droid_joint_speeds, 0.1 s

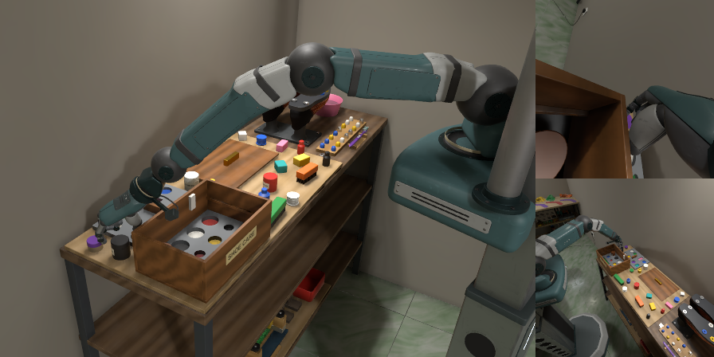R joints -42 78 56 4 -28, 619 497 65, 29 -12 -95, 44 90 2, 34, tips 15 13 125, 15 80 125, 6 44 74. Torso joints 770. Base. Camera -247 961 774, 58 -65 -50, -73 -69 4

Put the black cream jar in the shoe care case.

[0.00, 0.06, -0.08, 0.03, 0.00, 0.64, 0.000, 0.000, 0.000, 0.000, 0.000, 0.000, 0.000, 0.000, 0.000, 0.000, 0.000, 0.000, 0.00]
